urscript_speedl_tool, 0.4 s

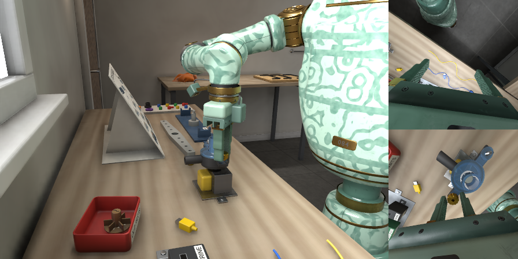R 65 246 615, 1 100 0, 46 0 89, 32. L 379 80 375, 1 100 1, 60 0 -80, 110. Base. Camera 366, 0 30 95, 100 0 0

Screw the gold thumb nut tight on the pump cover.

speedl(in_tool([0.001, 0.000, 0.000, 0.00, 0.00, -2.23]), a=5) # right
rq_move(181) # right
speedl(in_tool([0.000, 0.000, 0.000, 0.00, 0.00, 0.00]), a=5) # left
rq_move(0) # left
set_base([0.000, 0.000, 0.000])
